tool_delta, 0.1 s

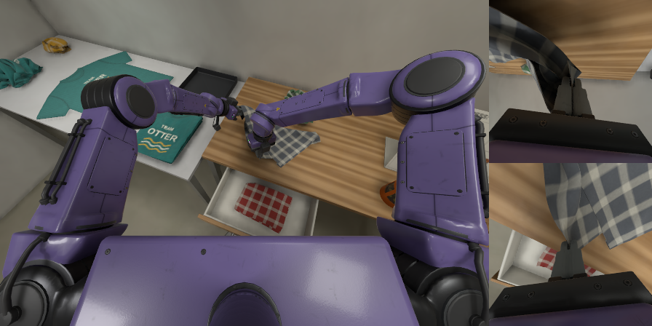R 62 588 358, -1 100 1, 94 0 34, 3. L -5 564 576, 64 60 48, -60 0 80, 6. Base. Head 0 62. Camera 1521, 0 88 47, 100 0 0

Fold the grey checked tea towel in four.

R497508473499499496502 L484499485505497504494 B500500500
